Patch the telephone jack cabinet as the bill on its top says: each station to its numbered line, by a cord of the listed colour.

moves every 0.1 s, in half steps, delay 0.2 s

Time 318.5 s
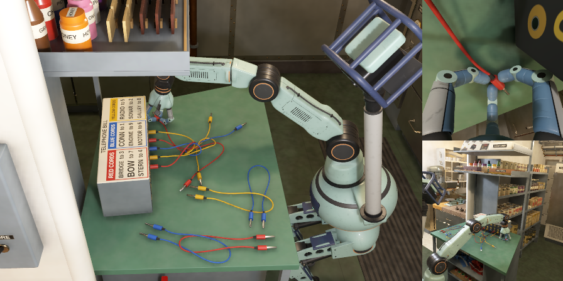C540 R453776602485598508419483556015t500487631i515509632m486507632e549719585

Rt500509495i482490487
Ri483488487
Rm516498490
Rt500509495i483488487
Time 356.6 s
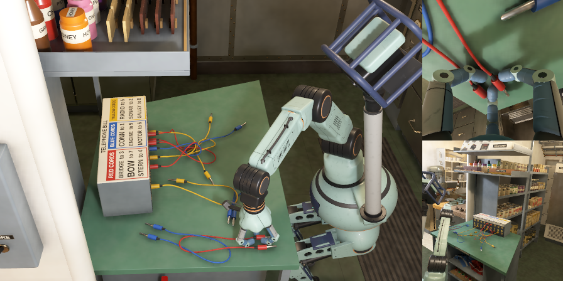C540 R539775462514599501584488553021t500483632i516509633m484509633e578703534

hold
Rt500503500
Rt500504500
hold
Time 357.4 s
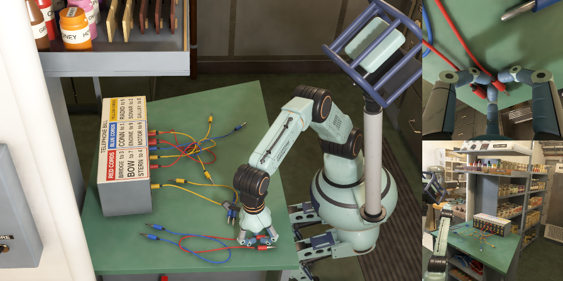C540 R539776462514599501584488553015t500488632i515509633m486508632e578703534

Rt500510493i482489486
Rm514497491
Ri483488487
hold
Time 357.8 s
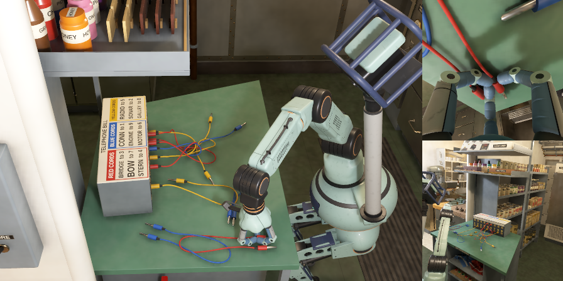C540 R539776462514599501584488553006t500492629i513510631m490500628e578703534

Rt500509495
hold
hold
hold
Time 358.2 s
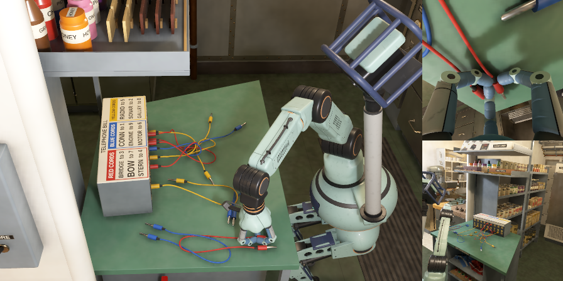C540 R539776462514599501584488553006t500493629i512510632m490499629e578703534

R499486503500504500500t500509494i483486487m515498491
R496470506500510500500
R487452517500524500500
R478440527500542500500
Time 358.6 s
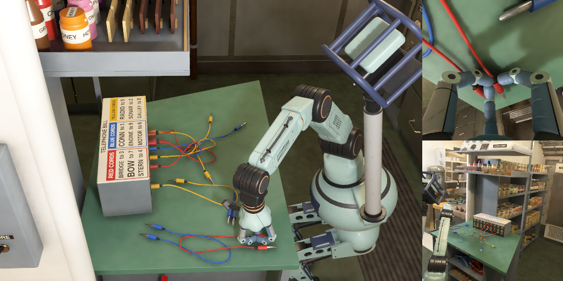C540 R539773463514599500586488550006t500493630i512511632m490499629e579703535

R467436539500560500500t500510493i482486485m515497489
R461440546500574500500
R457442552500580500500
R457446552500580500500
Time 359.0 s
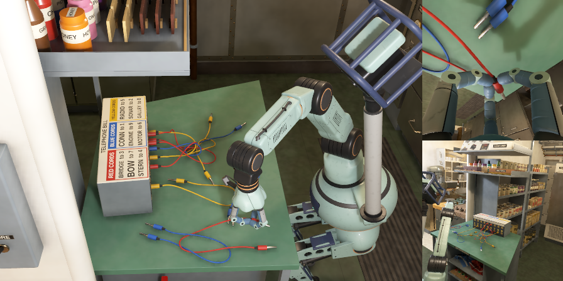C540 R533761469513599495598488517006t500493630i512511632m490499630e579700540

R453456553500580500500
R448466555502580499500
R443480559502580499500
R439492560500580500500
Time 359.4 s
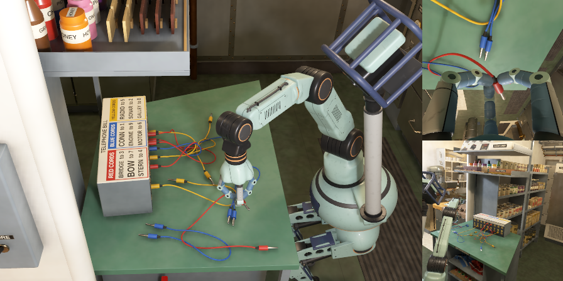C540 R523750481508599488590488457006t500493630i512511632m490499630e580696548

R435496562500580500500
R435498562502580499500
R437498561502580499500
R440498562498578501500
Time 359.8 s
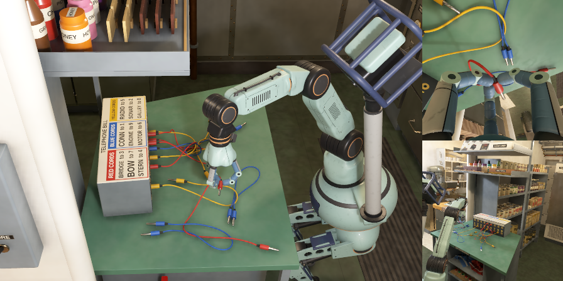C540 R509748494501599485549487414006t500493630i511511632m490499630e578695554

R444498563494580500500
R450496563487578498500
R455496563481578500500
R458498562478576504500
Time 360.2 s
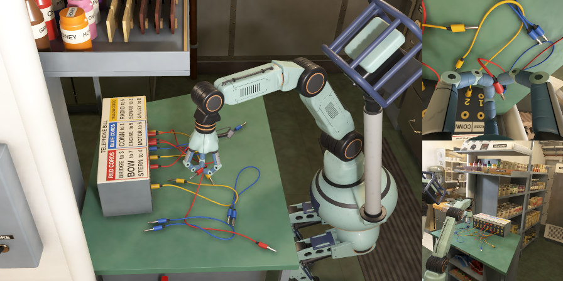C540 R495748507493598484491483402006t500493630i511511632m490499630e576695558

R463508556477570508500
R468522546482560509500
R473548525489540506500
R476574504495522504500
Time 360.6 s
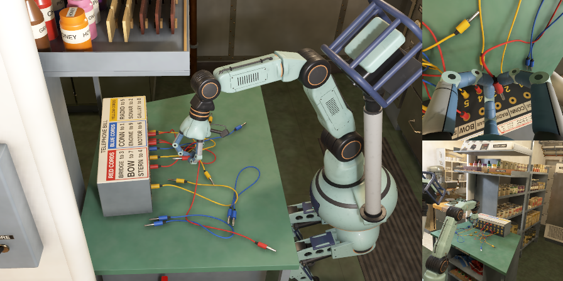C540 R486749520478594475443467425006t500493630i511511632m490499630e580691565

R476584494499510503500
R475576490
R469554490
R465532491
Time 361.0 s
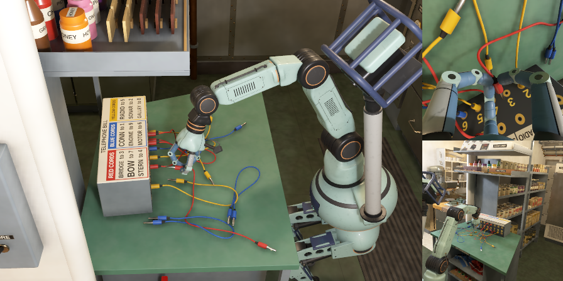C540 R480764521472593475433463436006t500493630i511511632m490499630e579692566

R470516494
R480508497
R491502499
hold
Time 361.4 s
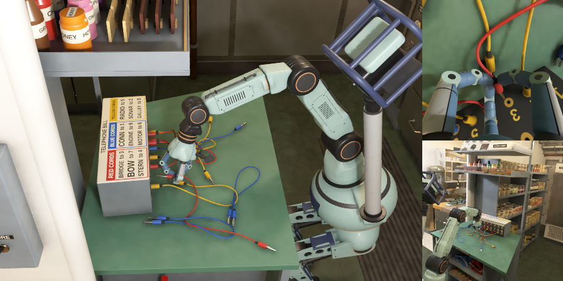C540 R473770519472593476433463436006t500493630i511511632m490499630e572697563

R500498500
hold
R497500499
R493500498498494505500
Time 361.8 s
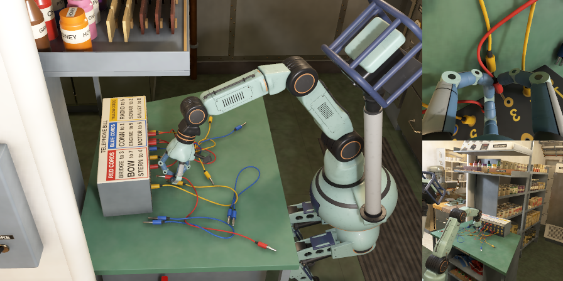C540 R473771519472593476433463436006t500493630i511511632m490499630e571697563

R488500496499490509500
R486500497500494506500
R486500497
R485498499
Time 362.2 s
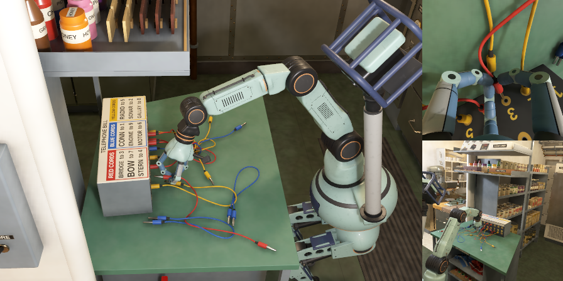C540 R471771518470592474437460433006t500493630i511511632m490499630e571698563

R487498498
R489498498
R491498499
hold
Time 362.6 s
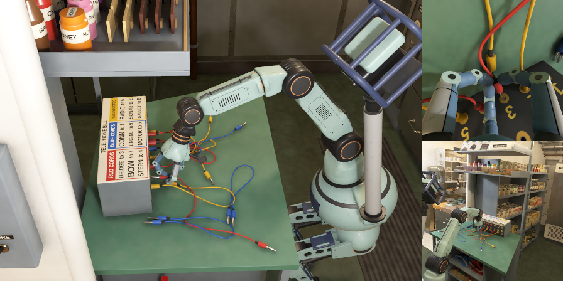C540 R468770518469591474437460433006t500493630i511511632m490499630e569699562

R498500501
hold
hold
R498496501498500501500
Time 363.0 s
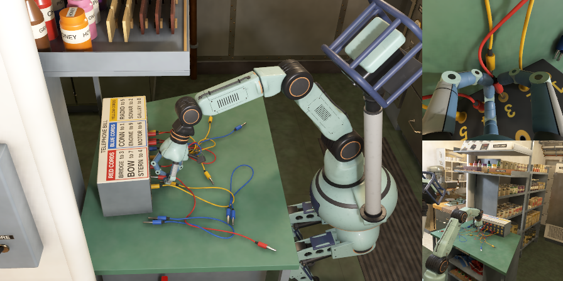C540 R467770518469591473438460433006t500493630i511511632m490499630e568700562

R496492501497500503500
R494490502497502510500
R494488500495504517500
R491492499492504524500
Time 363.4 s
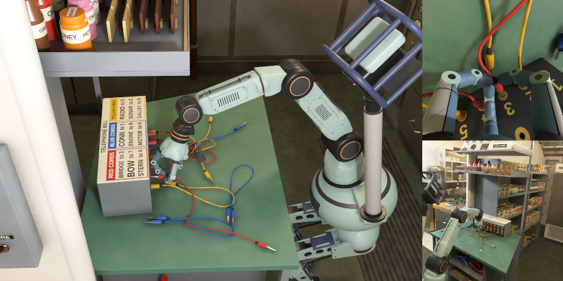C540 R466769518468591472438458434006t500493630i511511632m491499630e568700562

R489496500491506529500
R487498500490506531500t500509494i484486487m514499491
R489498498490506531500t500508496i486487489m512500493
R487500500491506529500t500509494i485486487m514499491
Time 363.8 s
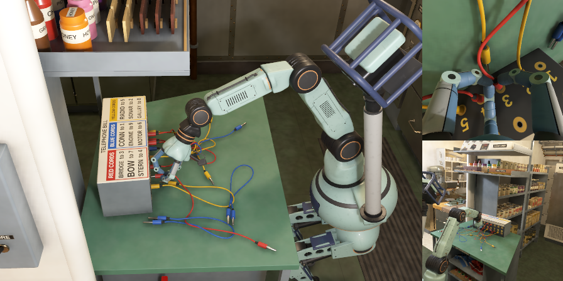C540 R464768517451581469445443439006t500493630i511511632m491498630e574695564

R487500498492504526500t500511492i483485485m515498489
R487500498495502517500
Rt500511493m515499489
hold
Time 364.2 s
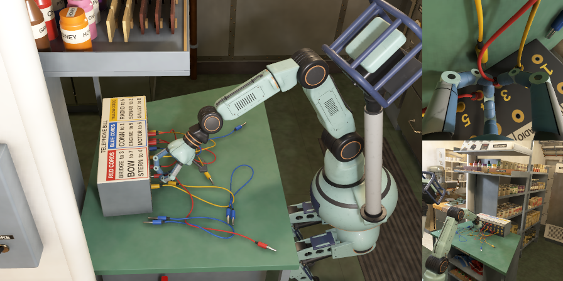C540 R463767517435568466456430444006t500492630i511511632m491498630e579692566

hold
R480500497499502503500
R469500496498502505500
R469502496
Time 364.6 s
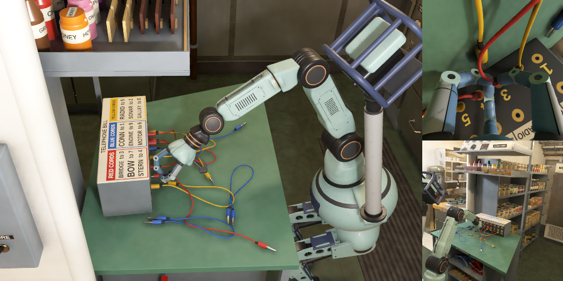C540 R462767517434567466456429445006t500492630i511511632m491498630e579692566

R473500497499500504500
hold
hold
R485500499i483487487m514498490
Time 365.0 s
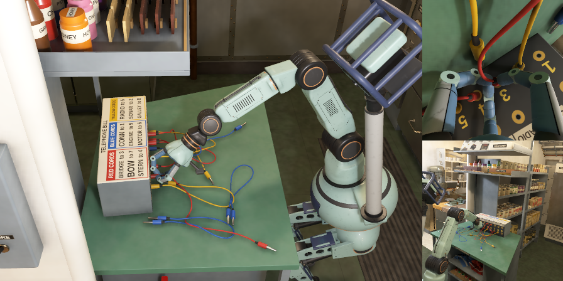C540 R460767517432565465458427445006t500491630i511510631m491497629e577693566

R494500500t500507497i487489491m510500494
R496500501t500499500i496495497m501505499
Rt500492502i503498500m494509502
R503502501t500491503i504499501m493510504
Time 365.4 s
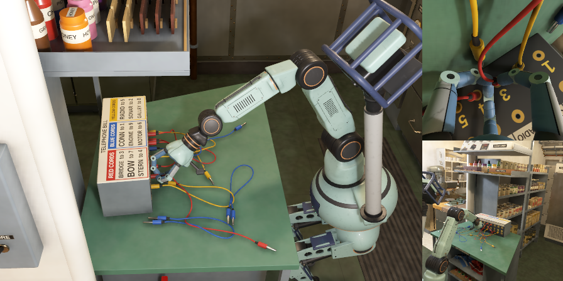C540 R460767517432565465458427446006t500491630i511510632m491497629e578693566

R511502502t500492503i503498500m493511504
R518496502501500497500t500497501i502497500m495511504
R519488500502502495500t500501500m497508502
R521478499509504488500t500501500i500499500m501502500
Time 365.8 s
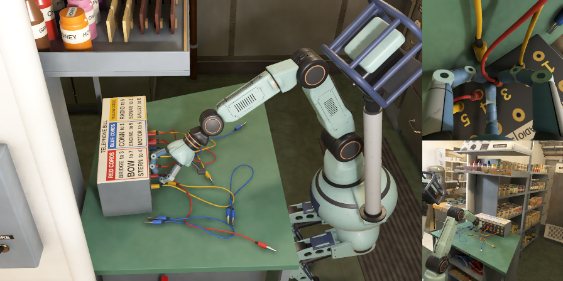C540 R461767517432565466458427446019t500482633i515509633m484507633e579692566

R522466501515506484500i499500500m502498499
R518458504518510479500
R517456505519512476500t500501499
R514458503518512474500m501499500
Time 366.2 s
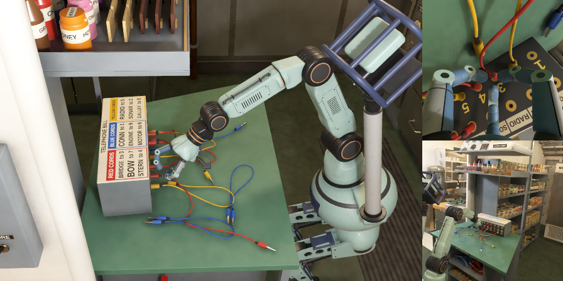C540 R466761518437573473450436442020t500483633i515508633m484510633e582690567

R513460502517512477500
R511468500514510480500
R507480502510508486500
R504492501
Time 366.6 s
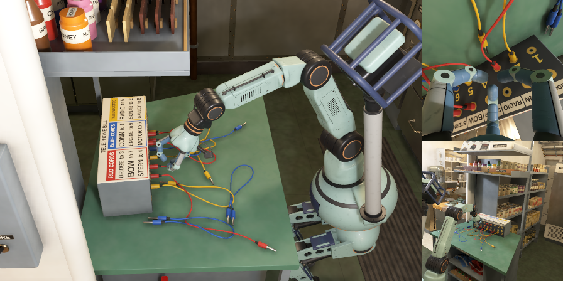C540 R470752519449586489435454440018t500483632i515508633m485509633e581692564

R502496499
hold
hold
R505496502501488497500t500495500i504503500m496502500
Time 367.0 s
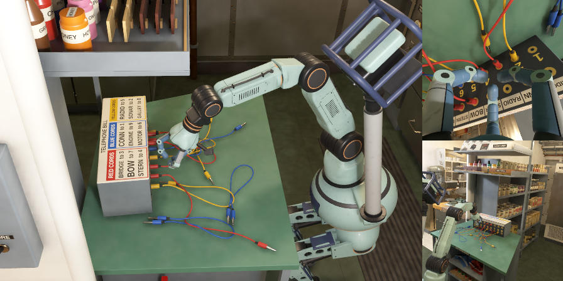C540 R471751519453588493431459440018t500483632i515508633m485509633e579693562

R515490505502474495500
R526486512501454491500m496502500
R533484514502436489500t500498500i502501500
R534490513506426487500
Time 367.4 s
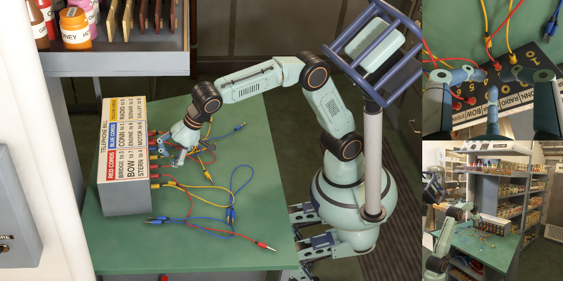C540 R473749520457589488439461431025t500479632i518510633m482510633e579692563

R533498509509422488500
R531502510509420490500
R531506510511418490500
R531506510512420491500
